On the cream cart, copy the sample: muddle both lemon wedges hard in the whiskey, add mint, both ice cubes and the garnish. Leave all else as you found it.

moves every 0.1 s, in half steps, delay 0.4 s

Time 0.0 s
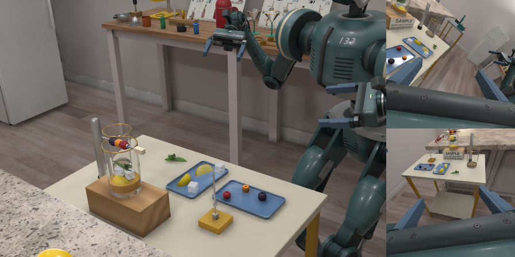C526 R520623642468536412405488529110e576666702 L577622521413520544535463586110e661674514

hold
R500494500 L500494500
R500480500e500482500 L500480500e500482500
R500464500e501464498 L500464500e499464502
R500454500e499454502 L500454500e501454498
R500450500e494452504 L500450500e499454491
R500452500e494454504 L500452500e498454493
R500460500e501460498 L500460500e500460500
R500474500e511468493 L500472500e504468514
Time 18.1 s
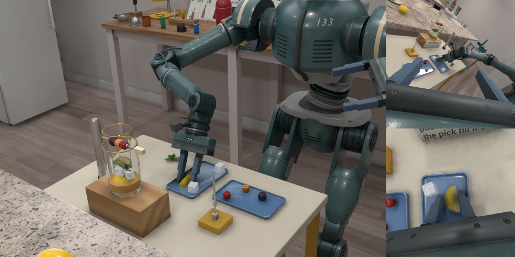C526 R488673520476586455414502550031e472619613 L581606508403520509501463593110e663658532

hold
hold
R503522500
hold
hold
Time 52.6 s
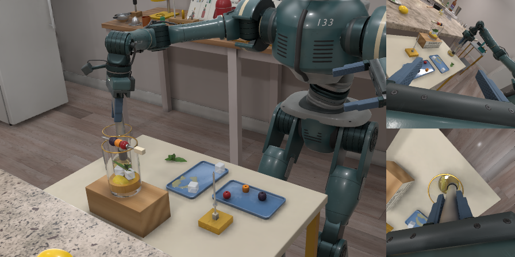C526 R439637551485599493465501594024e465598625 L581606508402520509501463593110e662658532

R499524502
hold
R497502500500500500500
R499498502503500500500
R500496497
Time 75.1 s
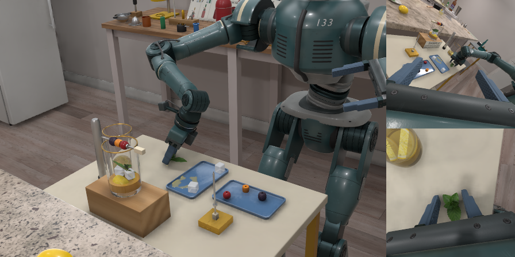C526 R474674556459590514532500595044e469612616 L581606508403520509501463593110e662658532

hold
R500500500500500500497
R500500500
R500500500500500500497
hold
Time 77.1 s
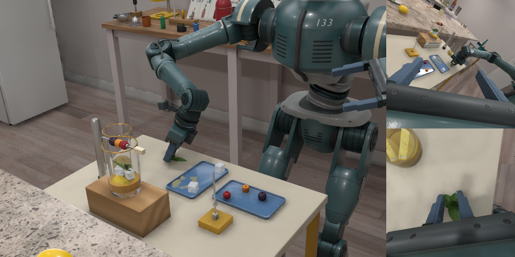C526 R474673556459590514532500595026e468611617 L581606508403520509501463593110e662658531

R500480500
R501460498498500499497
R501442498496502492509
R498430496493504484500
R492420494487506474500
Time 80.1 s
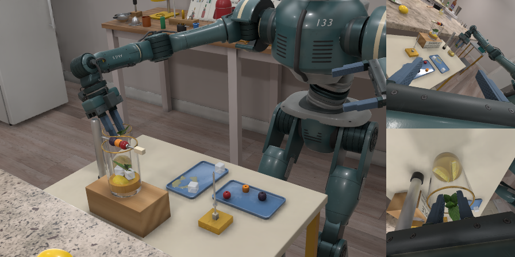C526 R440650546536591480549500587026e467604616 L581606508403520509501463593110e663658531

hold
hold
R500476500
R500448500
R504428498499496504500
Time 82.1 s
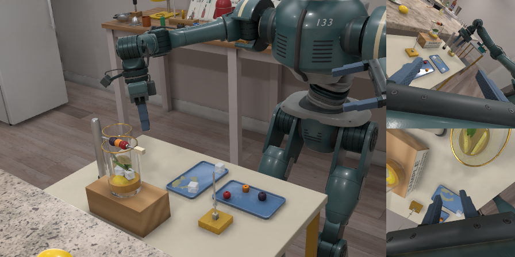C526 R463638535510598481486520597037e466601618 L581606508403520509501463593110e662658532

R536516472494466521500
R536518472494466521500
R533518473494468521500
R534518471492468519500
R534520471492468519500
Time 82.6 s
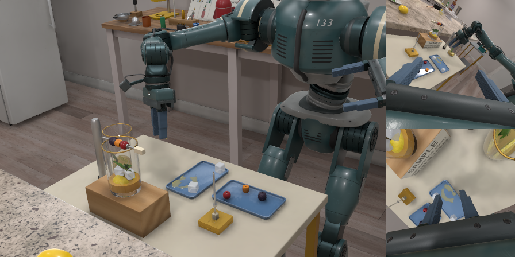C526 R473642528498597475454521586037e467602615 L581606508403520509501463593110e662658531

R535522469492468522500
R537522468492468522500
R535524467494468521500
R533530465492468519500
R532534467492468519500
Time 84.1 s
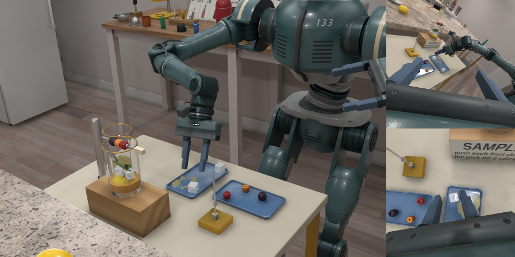C526 R493658510483587453406500534037e472609604 L581606508403520509501463593110e662658531

R498532499
R500528500
R502526501
R500522500
R500514500
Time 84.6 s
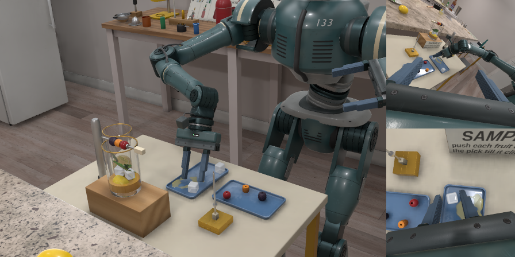C526 R492666510482587453407500535037e473613604 L581606508403520509501463593110e663658531

hold
hold
R500500500500500500496
hold
hold
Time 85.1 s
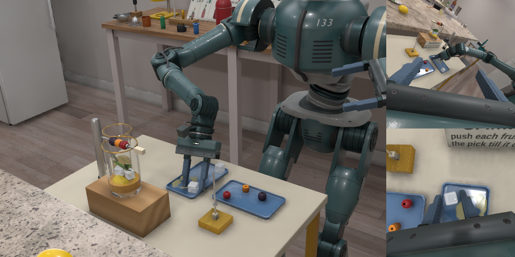C526 R493671510482586453406500535037e473616604 L581606508403520509501463593110e662658531

hold
hold
R500500500500500500496
hold
R500500500500500500496
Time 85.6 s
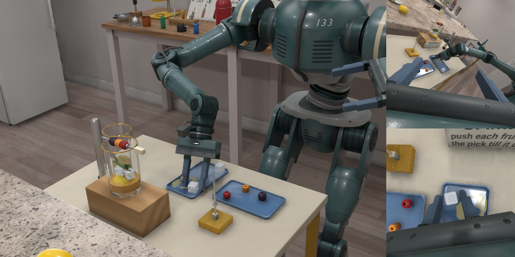C526 R493671510482586453406500535037e473616604 L581606508403520509501463593110e663658531

hold
R500500500500500500496
hold
hold
R500500500500500500496
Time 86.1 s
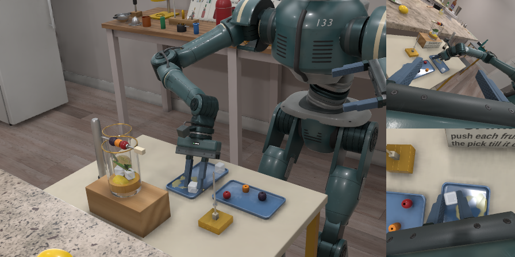C526 R493671510482587453406500535025e473616604 L581606508403520509501463593110e663658531

hold
hold
R500482500
R499464502e494478498
R492450506504504498500e491468498
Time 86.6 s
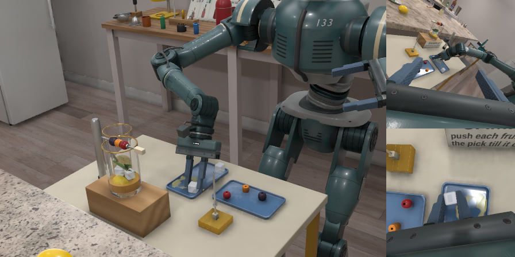C526 R493671510482587453406500535023e473616604 L581606508403520509501463593110e662658531

R482446516507510495500e489470507
R462438531510516490500e485466519
R445436543513522487500e482460529
R437436549514524486500
R435442551517526485500
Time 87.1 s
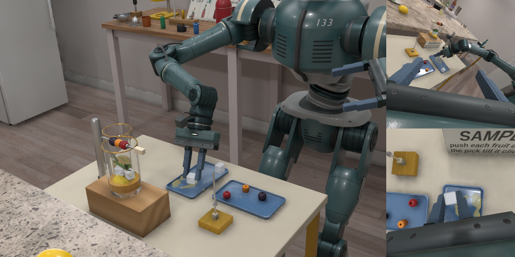C526 R491663511482587455407500537023e472612604 L581606508403520509501463593110e662658532

R433446551517528485500
R431452552517528485500
R429454553517528486500
R429458553517526486500
R424462554517526485500
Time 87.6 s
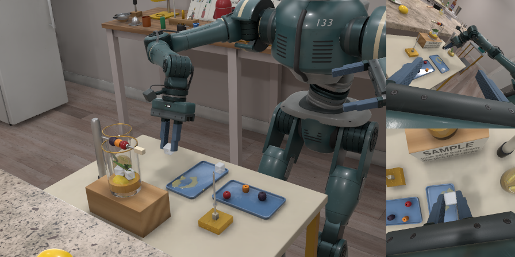C526 R476647523485594471418504557023e468602611 L581606508403520509501463593110e662658531

R422468555517526486500
R420478554516526487500
R424490549514522489500
R441506537511516493500
R464520522508512496500
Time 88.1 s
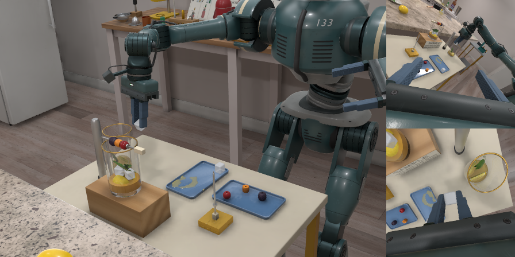C526 R455635537493599489436504576023e466596616 L581606508403520509501463593110e662658531

R484518510
hold
hold
hold
R493520496
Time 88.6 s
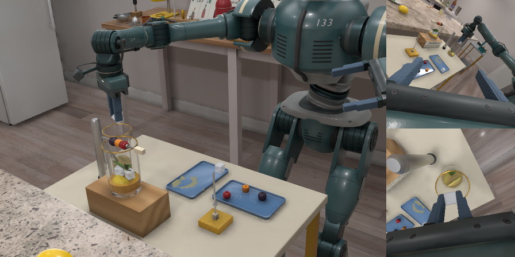C526 R440635547500600500449500586023e466593616 L581606508403520509501463593110e662658531

R487544494
R490564497
R496570499
R497566500
R498558499
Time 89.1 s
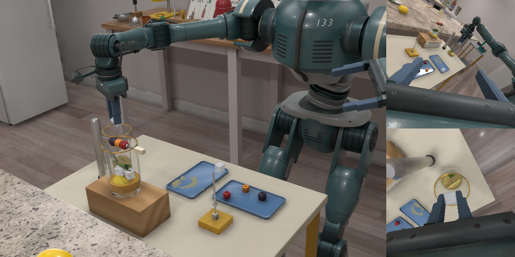C526 R439639546500600500449500586023e466594615 L581606508403520509501463593110e662658531

R500550500
R500542500500500500510
R500524500500500500507
hold
hold
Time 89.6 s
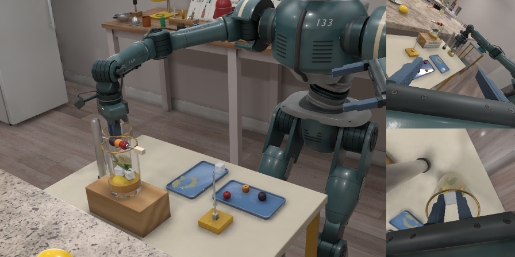C526 R438656546500600500449500586023e467601615 L581606508403520509501463593110e663658531

hold
hold
hold
R500476500
R500450500
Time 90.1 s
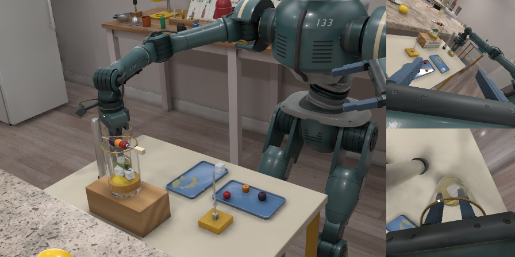C526 R438660546500600500449500586030e467604615 L581606508403520509501463593110e663658531

R500428500
R506418499500500500508
R523418493496498505500
R547432487492496509500
R574462483490492512500
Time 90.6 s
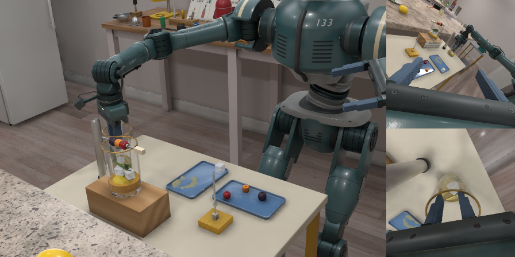C526 R438653546500600500449500586030e467602615 L581606508403520509501463593110e662658531

R591488477489490517500
R598506474488490518500
R600512476485490519500
R600520476485488519500e500504500
R600524476486488520500e502506488
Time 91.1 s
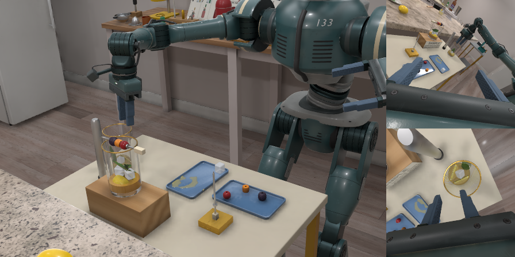C526 R450637543492599494445501584038e466595619 L581606508403520509501463593110e662658531

R599526477486488520500
R599530480485488519500
R596534480485490519500
R595538482487492515500
R595544485491494511500
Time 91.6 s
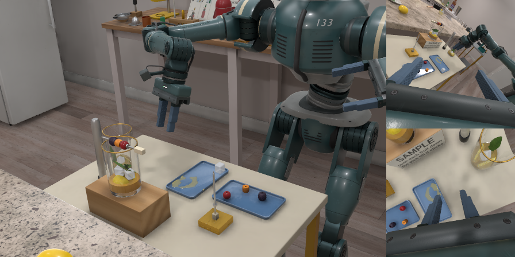C526 R478641537475595479437501577038e466597619 L581606508403520509501463593110e662658531

R590548488495496506500
R566544492
R542536496
R518522500
R507508501500498500500
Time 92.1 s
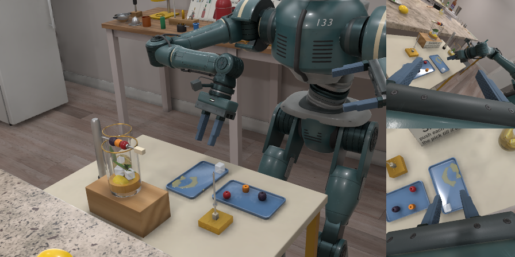C526 R504651533465587466431500572038e470605607 L581606508403520509501463593110e662658532

hold
hold
R497510500500494500500
R496524502500486500500
R496534505500482500500
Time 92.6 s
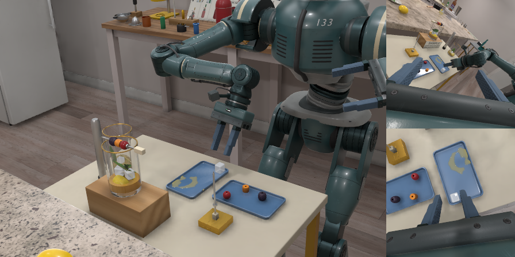C526 R512658532464587465430500572038e474610600 L581606508403520509501463593110e662658532

R496538505500480500500
R497538503502486501500
R499534502500492500500
R500530500e500504503
R500526500e502506501
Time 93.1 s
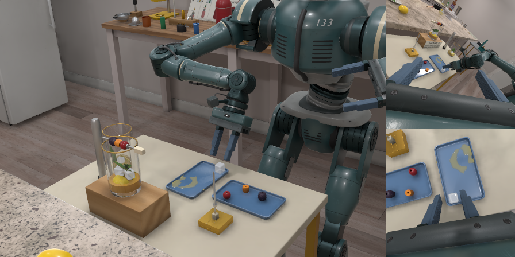C526 R511663533468587462423500564038e473612603 L581606508403520509501463593110e662658532

R500516500
hold
hold
R500502500502500501496
hold
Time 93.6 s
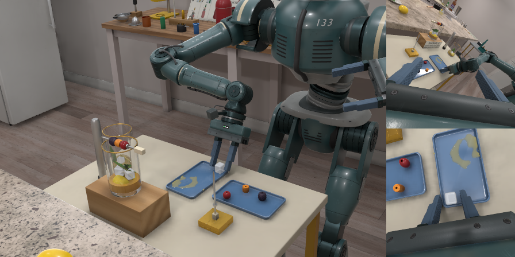C526 R511671533471587460420500559038e472614605 L581606508403520509501463593110e662658532

R497504500502500501496
hold
R497504500500502500496
hold
R497504503502500501496
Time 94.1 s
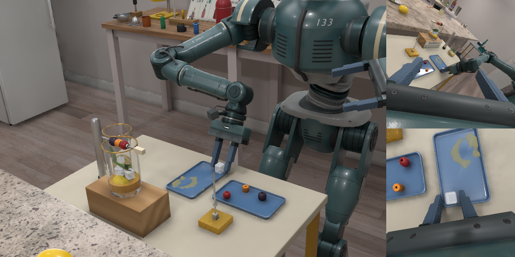C526 R511671533470587459419500559031e473615606 L581606508403520509501463593110e662658532

hold
R497502500503500500496
hold
hold
R500502500500500500496
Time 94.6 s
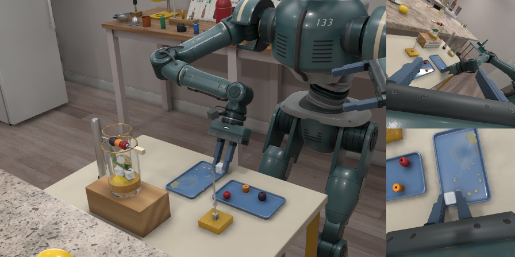C526 R511671533470586459419500559022e473615606 L581606508403520509501463593110e662658532

hold
hold
R500482500
R497462503500502500500
R485444506503506497500
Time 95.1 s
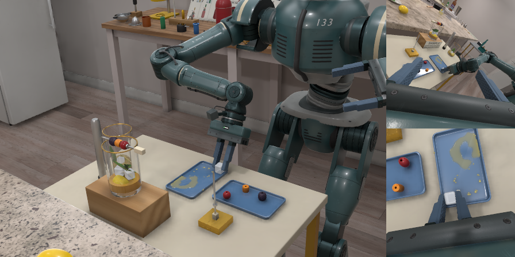C526 R511671533471587460419500559020e473615606 L581606508403520509501463593110e662658532

R467440512505510494500
R442438517507516488500
R421440524510520485500e478452549
R412442526511524483500
R409444526511526483500
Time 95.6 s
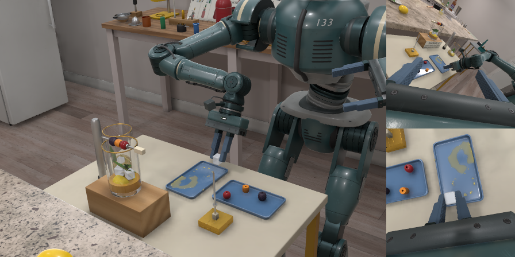C526 R509663534471588462421500562020e471611606 L581606508403520509501463593110e662658532

R406448524512526482500
R404452522512526482500
R403456521512526482500
R404460520512528482500
R402462518511526483500
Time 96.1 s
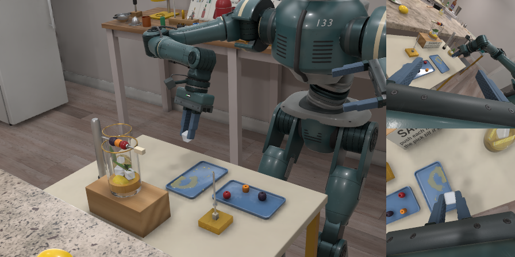C526 R487647540477594476436504577020e466601619 L581606508403520509501463593110e662658531

R401468517511526483500
R398476515511524483500
R402486513511522486500
R424504510508518491500
R451520506507512495500
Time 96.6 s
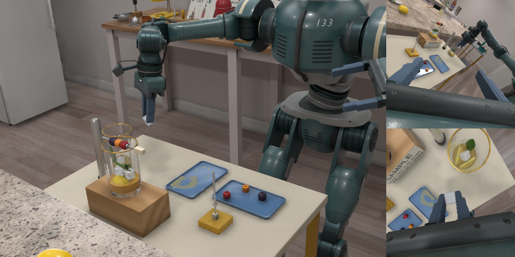C526 R460636545490599491458504591020e465595623 L581606508403520509501463593110e663658531

R475518503
R493508499
hold
hold
R506518502
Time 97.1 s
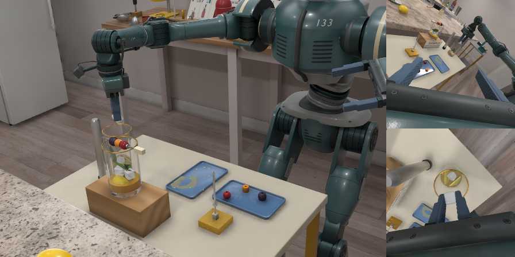C526 R440635547500600500473500596020e466593616 L581606508403520509501463593110e662658531

R512538504
R510556503
R504564501
R501562498
R500554500
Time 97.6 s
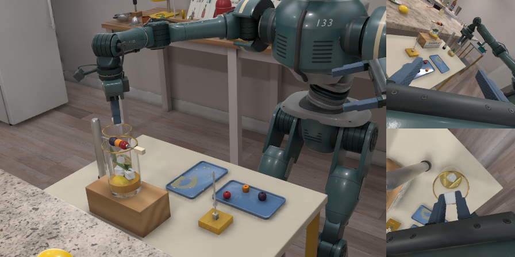C526 R441638547500600500473500596020e466594616 L581606508403520509501463593110e662658531

R500546500
R500536500500500500510
R500520500500500500507
R500506500
hold
